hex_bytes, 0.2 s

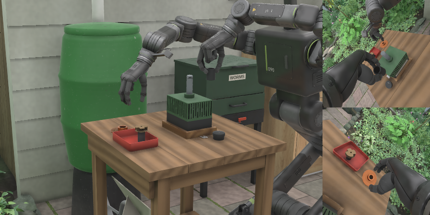R -93 401 1598, 1 100 1, -76 1 -65, 49, tips 15 15 125, 24 78 125, 7 79 125, -10 40 66, -22 39 59. L 176 282 1575, 0 100 0, 100 0 9, 24, tips 15 -26 124, 24 -65 126, 6 -65 125, -10 -43 56, -22 -42 51. Base. Camera 519, 0 26 97, 100 -1 0

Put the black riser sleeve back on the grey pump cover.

73291599E7FC80588D7E78008008008008008008008008008008008008008008008EF65F70E800800800E6C800800800800800800800800800800800800800800800800800800
